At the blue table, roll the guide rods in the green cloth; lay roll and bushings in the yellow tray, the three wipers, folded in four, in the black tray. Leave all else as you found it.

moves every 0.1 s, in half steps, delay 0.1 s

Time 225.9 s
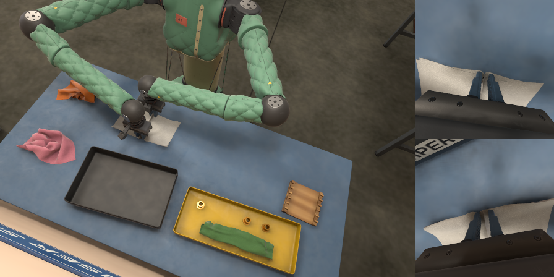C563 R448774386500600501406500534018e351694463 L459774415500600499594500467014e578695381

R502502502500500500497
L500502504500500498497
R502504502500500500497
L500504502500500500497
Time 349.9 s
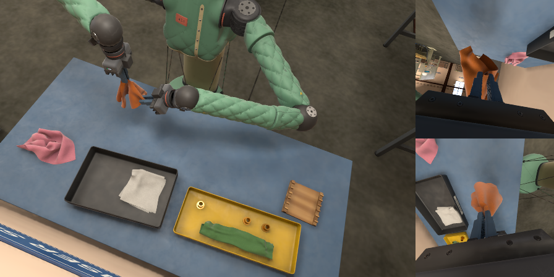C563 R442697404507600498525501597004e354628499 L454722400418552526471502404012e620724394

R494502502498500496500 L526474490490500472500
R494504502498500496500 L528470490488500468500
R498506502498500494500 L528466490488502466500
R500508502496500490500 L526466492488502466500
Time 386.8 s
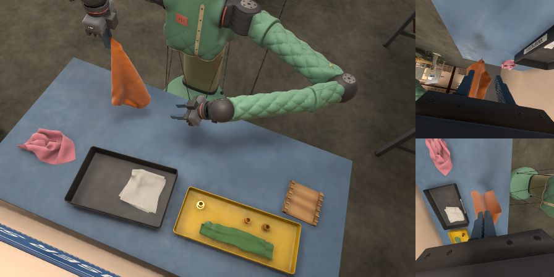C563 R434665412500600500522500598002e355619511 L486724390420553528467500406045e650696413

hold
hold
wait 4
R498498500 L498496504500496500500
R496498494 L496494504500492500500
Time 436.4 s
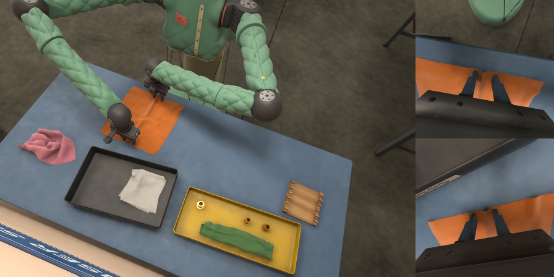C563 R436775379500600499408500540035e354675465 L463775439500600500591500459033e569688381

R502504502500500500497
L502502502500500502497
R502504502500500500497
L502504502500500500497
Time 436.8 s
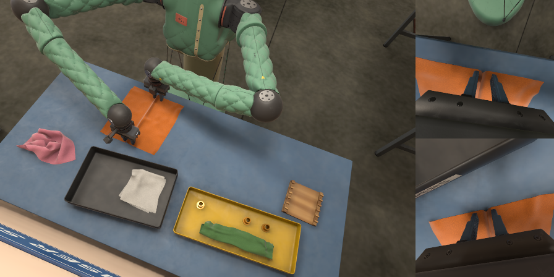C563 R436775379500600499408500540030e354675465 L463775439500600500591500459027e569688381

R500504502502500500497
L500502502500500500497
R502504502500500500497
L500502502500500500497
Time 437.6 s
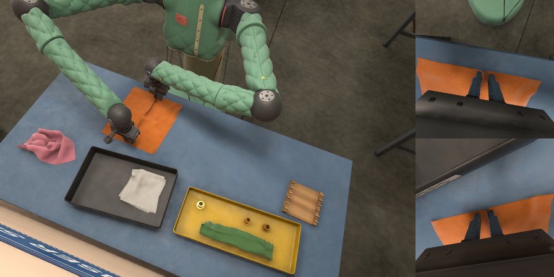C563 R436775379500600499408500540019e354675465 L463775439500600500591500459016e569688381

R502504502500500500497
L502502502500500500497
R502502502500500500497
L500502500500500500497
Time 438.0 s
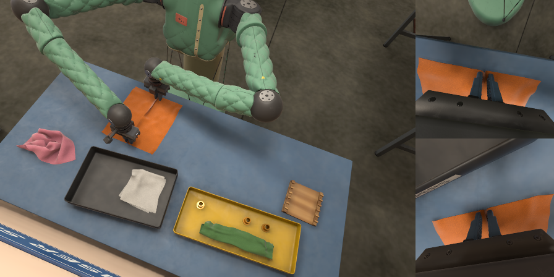C563 R436775379500600499408500540014e354675465 L463775439500600500591500459012e569688381

R502504502500500500497
L502504502500500500497
R502504504500500500497
L502502502
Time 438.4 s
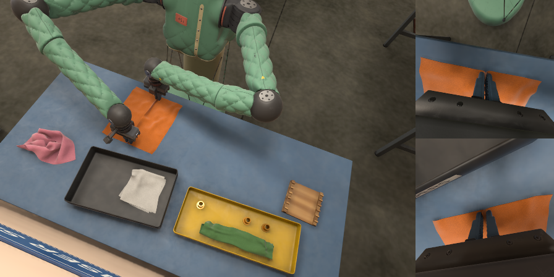C563 R436775379500600499408500540009e354675465 L463775439500600500591500459004e569688381

hold
R502504502 L502502502500500500497
R502504502502500500497
hold
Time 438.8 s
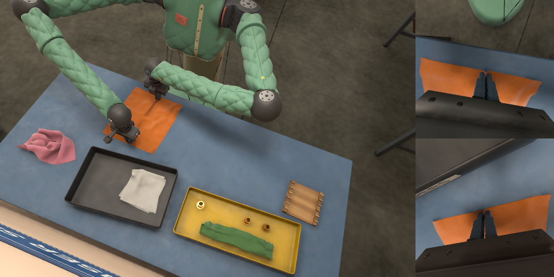C563 R436775379500600499408500540004e354675465 L463775439500600500591500459003e569688381

R502504502500500500500
L504504502
L502504502500500500507
R502502502500500500507
L502502502
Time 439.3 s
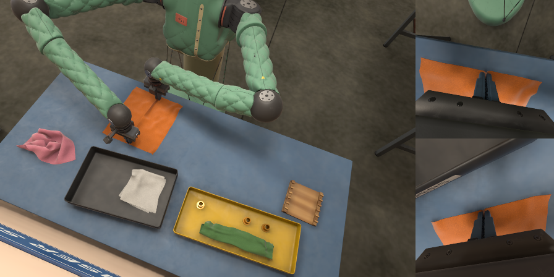C563 R436775379500600500408500540002e354675465 L463775439500600500591500459003e569688381

R502504502
hold
hold
hold
L502504502
hold
hold
L502502502
hold
hold
hold
hold
L502504502
hold
hold
L502502502
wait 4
R502504502500500500490 L502502502500500500490
hold
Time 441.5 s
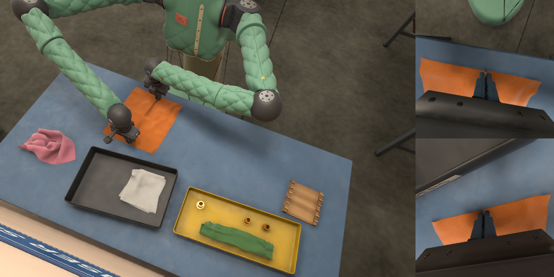C563 R436775379500600500408500540003e354675465 L463775439500600500591500459003e569688381

hold
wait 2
R502500504 L502500502
R502496504 L502496500
R502488502 L502488500
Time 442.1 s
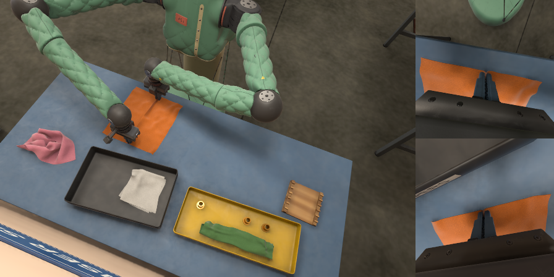C563 R436774379500600500408500540002e354675465 L463775439500600500591500459003e569688381

R502478502 L502478502
R502468502 L502468504
R502460504 L502462502
R502456502 L502456500500498500500
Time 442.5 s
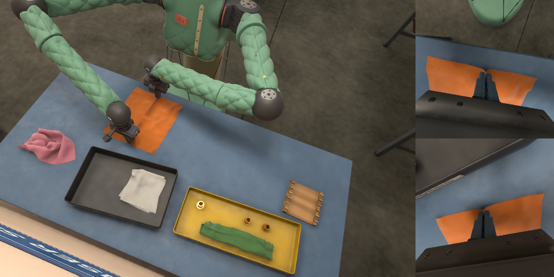C563 R436770379500600499408500540002e353673466 L463770439500600500591500459003e570686381

R502454500502500500500 L502454500
R506454500 L504454500
R508452500500498500500 L506454500500498500500e512478506
R512454498 L506454500e518476504
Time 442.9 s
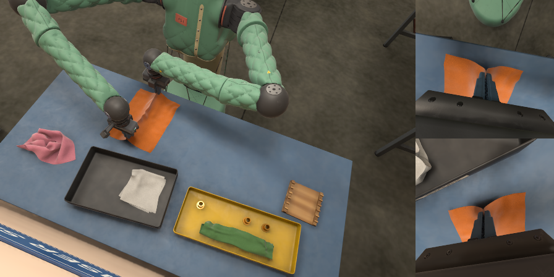C563 R437761379500600500408500540002e353669467 L463760439500600500592500460003e572681382

R512454496500498500500 L506454500500498500500
R514454496 L508454498
R516454496500498500500e518484488 L510456498500498500500
R516458496500496502500 L510458498
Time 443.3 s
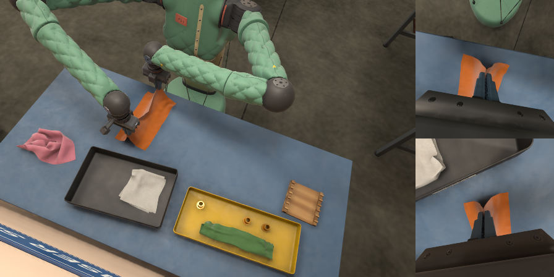C563 R439751378501600500408500539002e355665468 L465751438500600500592500461003e575675384

R518458496 L512458498500496500500
R520460496500498500500 L514460498
R520460494500496500500 L514460498500496500500
R522460492 L514462496
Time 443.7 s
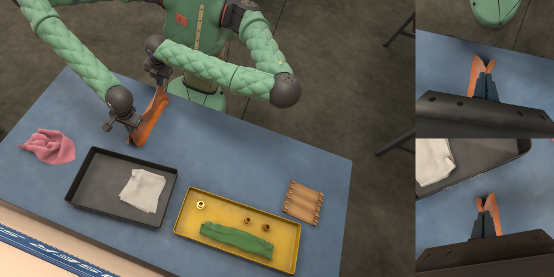C563 R443743377500600500407500537002e358660467 L467743438500600500593500463003e579670385

R522466494500498500500 L516466496500498500500
R520474494500498500500 L516474496500498500500
R516478496 L512480498e518494504
R510484498500498500500 L506486500500498500500
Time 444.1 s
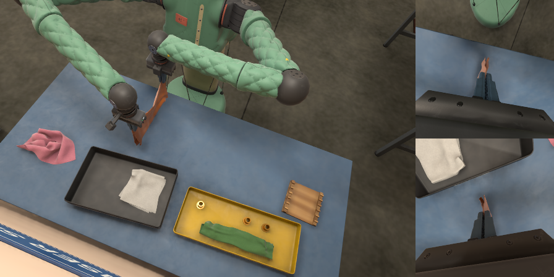C563 R447736375500600500406500535002e361658465 L471736436500600500594500465003e584667387

R506490500 L502490502
L502494502
R500496502
L500498502
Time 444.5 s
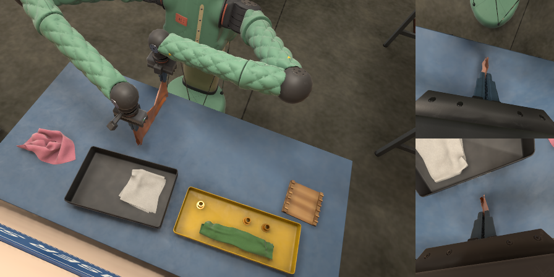C563 R448735374500600500406500534002e362657464 L471735436500600500594500466003e586666388

hold
hold
hold
hold
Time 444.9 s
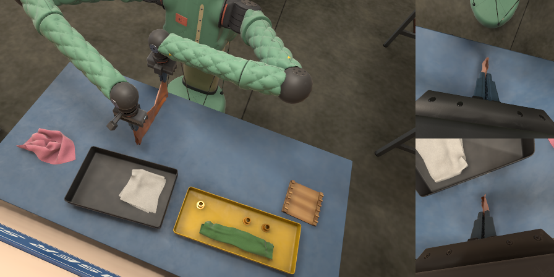C563 R448735374500600500406500534002e362657464 L471735436500600500594500466003e586666388

L498498504
R500498504
hold
hold
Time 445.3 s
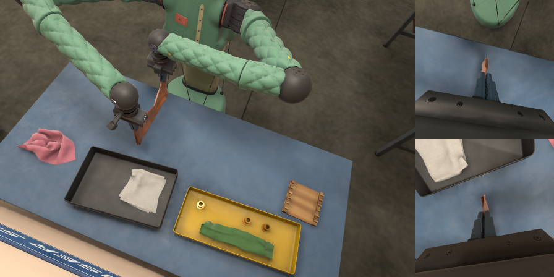C563 R448735375500600500406500534002e362657464 L471735436500600500594500466003e586666388

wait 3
R498500502 L496500504
R496504504498500498500 L494504504
R492510506 L490512506500500498500
R488516506498500496500 L486518508498498496500
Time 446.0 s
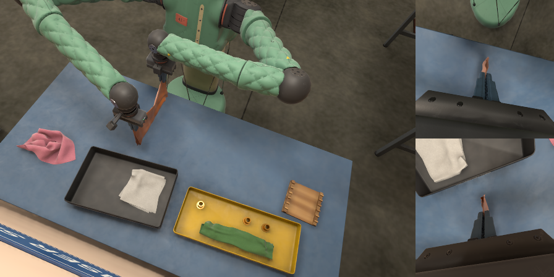C563 R448736375501600500406501534002e362657465 L470736436500600500594500466003e585666387

R484522506498498496500 L480522510498498496500
R480524508498498496500 L476524510498498494500
R478522510496500494500 L476524512496500492500
R478520512496500490500 L476522514496500492500
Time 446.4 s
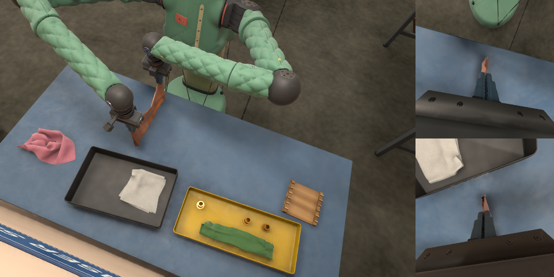C563 R444741376503600499406504534002e358661467 L466741438504600499594496467003e577667386

R476518512496500490500 L476520514496500492500
R476518512496500490500e474530516 L474518512496500490500
R474518512496500490500e472530520 L474518512496500490500
R474518512496500490500e472532520 L474518512496500490500
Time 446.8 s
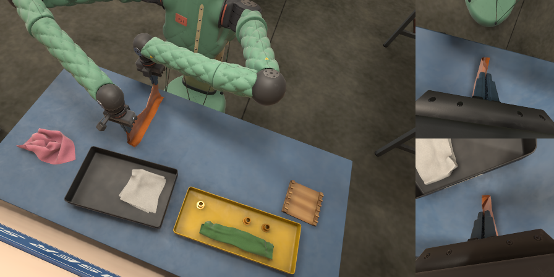C563 R439746378511599496407512533002e351666472 L460746440511599496594488467003e565667385

R472518512496500490500 L476518512496500490500
R474518512496500490500 L476516512494500490500
R476520512496500488500 L476518512494500490500
R478518512496500488500 L476520510496500490500
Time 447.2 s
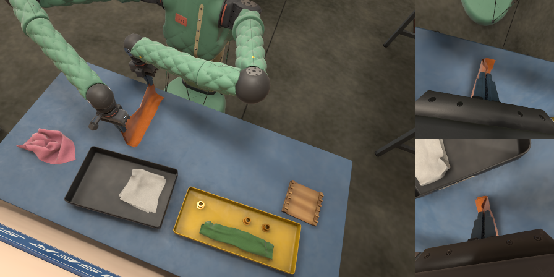C563 R433751380519598493408520533002e344671478 L455750442519598493592480467003e552666386

R480520510494500488500 L480522510496500488500
R480522510494500488500 L480522510494500488500e438506509
R478522510494500488500 L480520510494500488500e436504513
R478522512496500488500 L480520510494500488500
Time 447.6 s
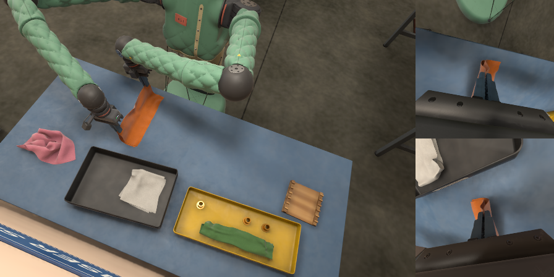C563 R427755382528596490410529532002e337678485 L449756444528596490590471468003e539667387

R480520510496500486500 L480522512496500488500
R480520510494500486500 L478522510496500488500
R480520510494500488500 L478520508494500488500
R480520510494500488500 L478518510494500488500
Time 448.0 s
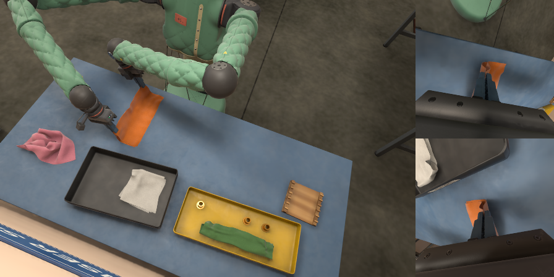C563 R422761384537592486413539531002e331685492 L444761446537592487587461469003e526668390

R478518510496500488500 L478518512496500490500
R476520510496500490500 L478520512496500490500
R476520510496500490500 L478520512496500490500
R476518512496500490500 L476520512496500490500
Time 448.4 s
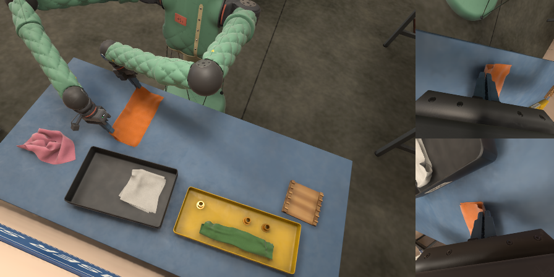C563 R417765385544588484417547530002e327692498 L439765448544588484583453471003e515670393

R476516512496500490500 L474518512496500490500
R476514512496500490500 L474516510496500490500
R476512512496500490500e490526522 L476512512496502492500
R478508510 L478508512496502494500
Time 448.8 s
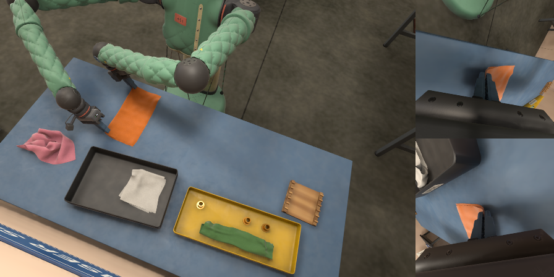C563 R411770388551584482421554528002e323698505 L433770450551584482579446472003e504673397

R482506510498500496500 L482504510498500496500
R486504508498500496500 L488504508
R490500506 L492502504500500498500
R496498504 L494500504498500498500
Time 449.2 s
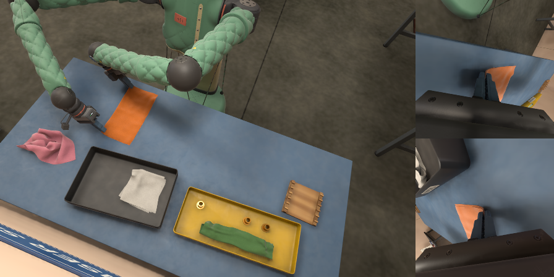C563 R407771389554582480423557528002e321701510 L429771451553582481578443472003e498675400

hold
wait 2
R502496500
R502496500 L502496500
R504496498 L504496498
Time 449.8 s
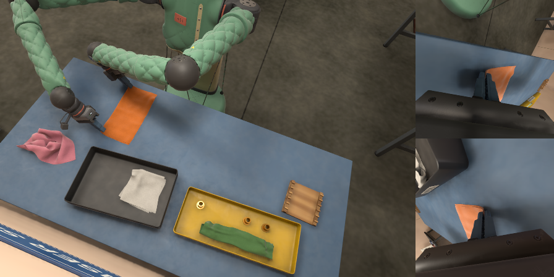C563 R406771389554582480423557528002e321701511 L428772452554582480577443473003e496675401

hold
R504496500
L504498502
hold
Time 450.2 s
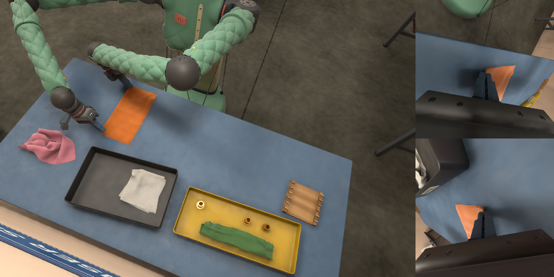C563 R406771389554582480423557528002e321701510 L428771451554582480577443473003e496675400

R502496502500500500516 L502498502500500500516
hold
hold
hold
hold
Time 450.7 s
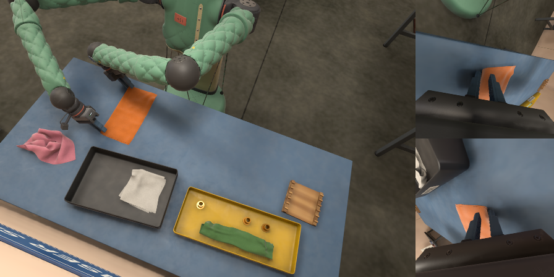C563 R406771389554582480423557528018e321701510 L428772451554582481577443473019e496675400

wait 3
L502496502
R498494500 L500494504
R494492498 L498492508
R486488496 L494488516
R478484496 L488484522
R468476498 L480478526
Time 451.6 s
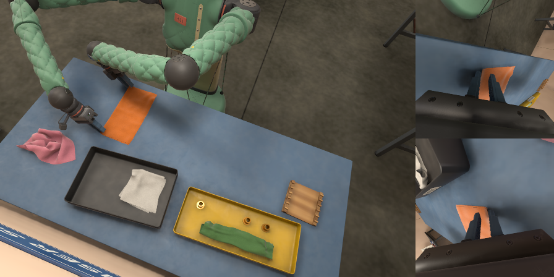C563 R405770388554582480423557528018e321701511 L427770453554582481577443473019e495675401

R462470502 L472472528e470494522
R460464503 L468464530
R464460506 L472460524
R478458504506508506500 L490458512506508506500
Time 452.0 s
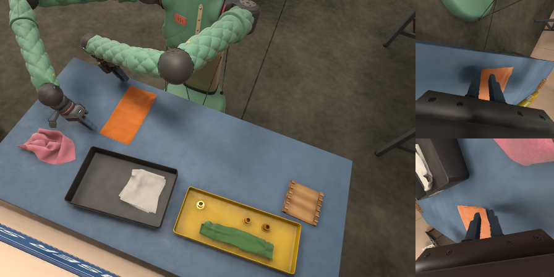C563 R396765388554582480423557527018e320700515 L421765458554582480577442473019e490672405

R496460504512516510500 L510460496514514514500
R508458504516518514500e510460478 L528460486516518518500
R508458508516518514500e510460480 L540460483516518516500
R506458512516518514500e510462482 L546458479516518516500
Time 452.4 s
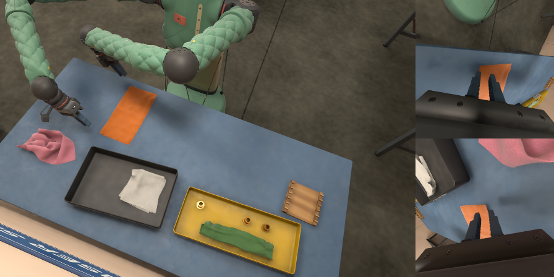C563 R394757389547586482423550538018e320693515 L422757458546587482579451462019e497669402

R506462516516518514500e510464484 L552462477516518516500
R508468514514518514500 L554468475514518516500
R508472516516518514500 L554472473514520516500
R510480516516520512500 L550482475514522514500
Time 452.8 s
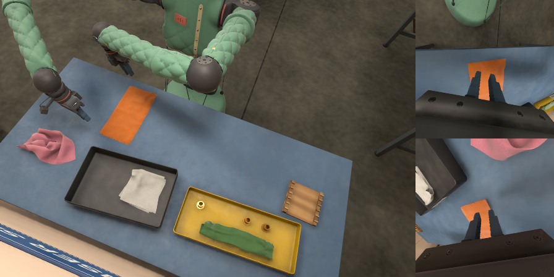C563 R394749391536592486424538554018e322684513 L432749454532594487577466446019e516668393

R510488516514524510500 L546492475514522512500
R510496518512526508500 L544498473512526510500
R510498520510530508500 L542498471508530510500
R512498524508532508500 L542500469508532510500e576522481
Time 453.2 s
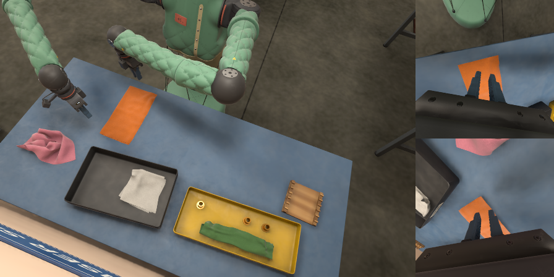C563 R396747395526596490433526569018e324679512 L442747447521597492569479431019e536672386

R512500526510532506500 L544500465508532508500e582524481
R514500528510530506500 L543500461508532508500
R514502528510530506500 L539502460508532508500
R514504528510532506500e506486492 L535504460506532510500
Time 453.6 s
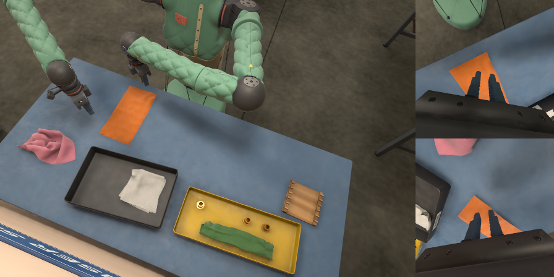C563 R398748400519598491450517585018e324675512 L451748440512599494552488415019e553677383

R514502530510532506500e506482494 L531504460506532510500
R516502532508532506500 L525502460508532508500
R516504532508532506500 L516504464508532508500
R516504530508530506500 L508506466506532508500
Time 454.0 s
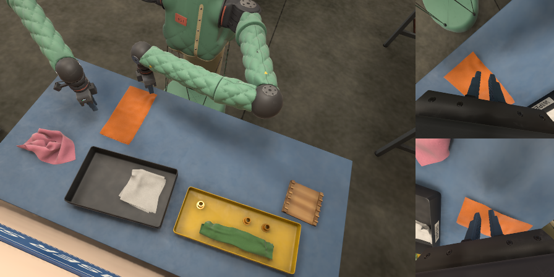C563 R401749406513599494471510595018e325671513 L457749431504600497530496405019e569683382

R520508530508532504500 L502508466504532508500
R524512528506532502500 L496512464502534506500
R526514528504532502500 L494516462500534506500
R528518528504532500500e506496486 L493520458500534506500e514526498
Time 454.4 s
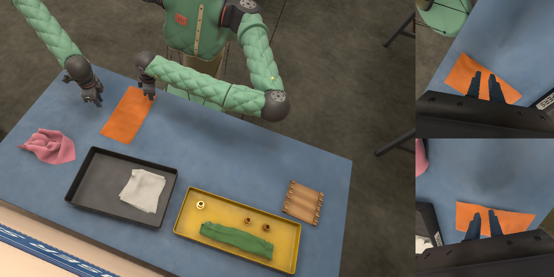C563 R404751412509600496494504600018e325669513 L458751424498600501506501400019e577689381

R530522528504532500500 L493524458500532506500
R532524526504530500500 L491524458500530506500
R530526524502528502500 L490524462500528506500
R524520518502522502500 L490520468500524504500
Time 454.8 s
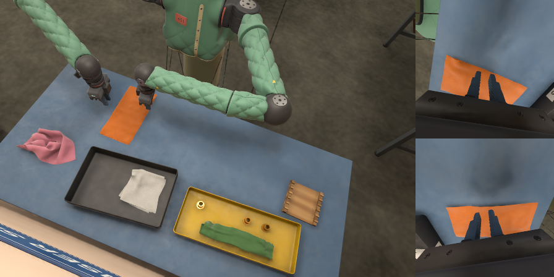C563 R410756418508600497518502598018e326668512 L456757414495600502482501402019e580694381

R520514516502518500500 L492516476500520504500
R514508512502512500500 L494508484498512504500
R510504508500506500500 L498504492498506502500
R506500504500502500500
